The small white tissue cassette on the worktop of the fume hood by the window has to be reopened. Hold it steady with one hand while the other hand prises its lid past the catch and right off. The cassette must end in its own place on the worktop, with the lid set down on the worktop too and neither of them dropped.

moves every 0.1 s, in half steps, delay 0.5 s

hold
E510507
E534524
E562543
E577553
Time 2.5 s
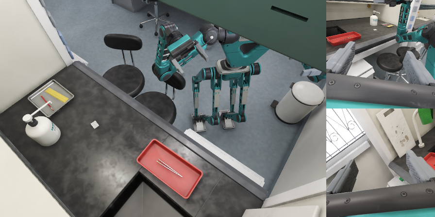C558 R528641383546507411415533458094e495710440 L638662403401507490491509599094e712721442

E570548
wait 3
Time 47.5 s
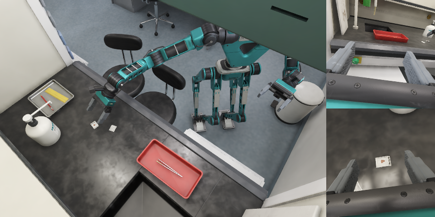C558 R412712373443564449434500575092e486701457 L617695377425500434434498575094e691742459

hold
hold
hold
hold
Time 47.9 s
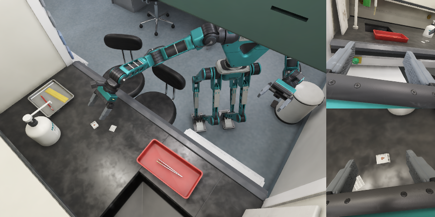C558 R414710375443564449434500575094e486702458 L617695377425500434434499575094e691742459

hold
hold
hold
hold
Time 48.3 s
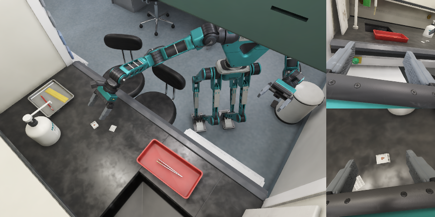C558 R414709375443564449434500575094e486702458 L617695377425500434434499575094e691742459

hold
hold
hold
hold
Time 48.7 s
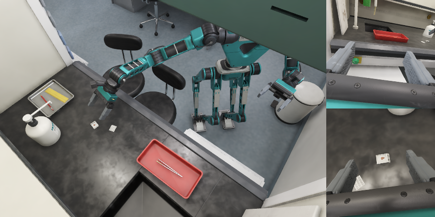C558 R414710375443564449434500575094e486702458 L617695377425500434434498575094e691742459

hold
hold
hold
hold
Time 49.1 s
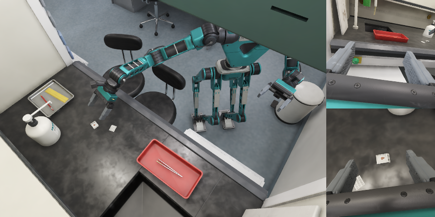C558 R414710375443564449434500575094e486702458 L617695377425500434434498575094e691742459

done
